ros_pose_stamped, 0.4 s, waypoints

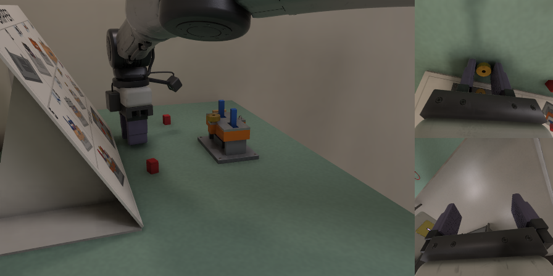R 446 68 321, -4 14 -99, 88 -46 -10, 94. L 600 560 18, 0 0 -100, -99 -14 0, 31. Base. Camera -124 658 264, 89 -31 -33, -33 -94 1
right_pose: {position: {x: 0.4457, y: 0.0682, z: 0.3211}, orientation: {x: -0.855, y: -0.513, z: -0.019, w: 0.068}}
right_gripper: {position: 0.0940}
left_pose: {position: {x: 0.6001, y: 0.5603, z: 0.0176}, orientation: {x: -0.756, y: 0.654, z: -0.001, w: 0.000}}
left_gripper: {position: 0.0311}
base: {forward: 0.0000, left: 0.0000, turn_left: 0.000}

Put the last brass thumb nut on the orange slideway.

right_pose: {position: {x: 0.4456, y: 0.0682, z: 0.3211}, orientation: {x: -0.856, y: -0.513, z: -0.019, w: 0.068}}
left_pose: {position: {x: 0.6001, y: 0.5603, z: 0.0196}, orientation: {x: -0.756, y: 0.654, z: -0.001, w: 0.000}}
left_gripper: {position: 0.0001}
